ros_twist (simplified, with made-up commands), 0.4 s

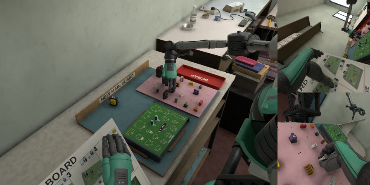R 526 -220 46, -4 6 -100, -50 86 7, 16, tips 16 32 123, 24 63 125, 5 63 124, -10 40 59, -21 40 53. L 396 362 220, 74 -33 -59, -27 65 -71, 96, tips 15 12 123, 21 -106 124, 4 -106 125, -13 -107 122, -28 -104 102. Base. Camera 106 604 765, 48 -61 -63, -80 -60 -3

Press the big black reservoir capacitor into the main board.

right_twist: {linear: {x: -0.004, y: 0.019, z: 0.084}, angular: {x: 0.00, y: 0.00, z: -0.20}}
right_gripper: {position: 0.001}
right_thumb: {thumb_x: 0.001, thumb_y: 0.012, thumb_z: -0.005}
right_index: {index_x: -0.001, index_y: -0.008, index_z: -0.002}
right_middle: {middle_x: 0.000, middle_y: -0.007, middle_z: -0.002}
right_ring: {ring_x: 0.000, ring_y: 0.002, ring_z: -0.003}
right_little: {little_x: -0.001, little_y: 0.002, little_z: -0.002}
left_twist: {linear: {x: 0.000, y: 0.000, z: 0.000}, angular: {x: 0.00, y: 0.00, z: 0.00}}
left_gripper: {position: 0.096}
left_thumb: {thumb_x: 0.000, thumb_y: 0.000, thumb_z: 0.000}
left_index: {index_x: 0.000, index_y: 0.000, index_z: 0.000}
left_middle: {middle_x: 0.000, middle_y: 0.000, middle_z: 0.000}
left_ring: {ring_x: 0.000, ring_y: 0.000, ring_z: 0.000}
left_little: {little_x: 0.000, little_y: 0.000, little_z: 0.000}
cmd_vel: {linear: {x: 0.000, y: 0.000}, angular: {z: 0.000}}
